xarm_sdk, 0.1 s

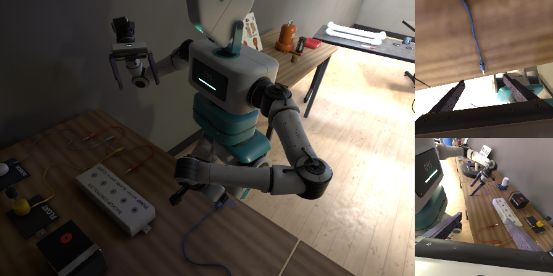R 335 -176 289, 15 80 -58, 99 -17 3, 128. L 294 283 79, -57 -7 -82, 12 -99 0, 113. Base. Camera 701 661 762, -51 -58 -63, -79 61 7
right.set_servo_cartesian([335.1, -175.6, 289.1, 177.5, -54.5, 82.3])
right.set_gripper_position(850)
left.set_servo_cartesian([294.3, 283.3, 78.9, -179.7, 35.4, 7.1])
left.set_gripper_position(753)
base.move(0.0, 0.0, 0.0)

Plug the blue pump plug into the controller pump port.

left.set_servo_cartesian([294.3, 283.3, 55.0, -179.9, 34.9, 7.0])
left.set_gripper_position(487)
